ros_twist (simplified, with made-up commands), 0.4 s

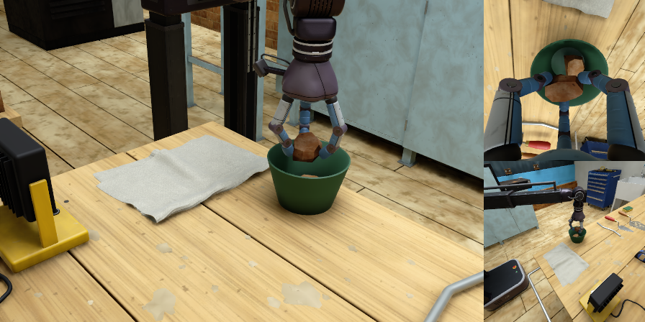R 818 -589 962, 0 -1 -100, 26 97 0, 47, tips 0 -29 146, 26 16 146, -30 17 147. Camera 1331 -1199 1369, -64 59 -49, 67 74 1

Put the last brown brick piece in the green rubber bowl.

twist: {linear: {x: 0.002, y: 0.006, z: 0.000}, angular: {x: 0.00, y: 0.00, z: 0.00}}
gripper: {position: 0.032}
thumb: {thumb_x: 0.000, thumb_y: 0.000, thumb_z: 0.000}
index: {index_x: 0.000, index_y: 0.003, index_z: 0.000}
middle: {middle_x: 0.003, middle_y: 0.003, middle_z: -0.002}
